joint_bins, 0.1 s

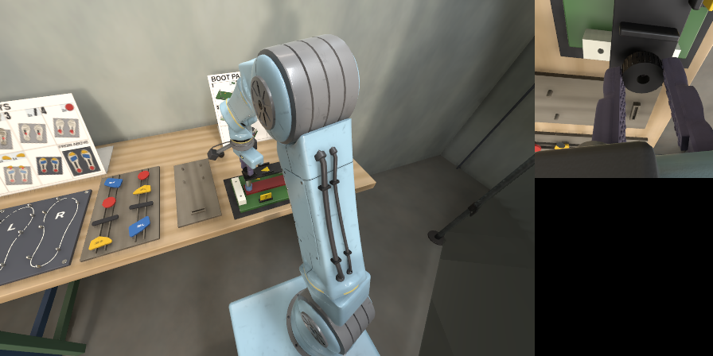R joints -18 19 -12 109 -12 61 57, 502 63 984, 0 0 -100, -94 -33 0, 26. Torso joints 460. Camera 15 158 1448, 65 -23 -73, -34 -94 0

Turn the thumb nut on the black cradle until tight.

121 129 118 128 132 128 166 0 128
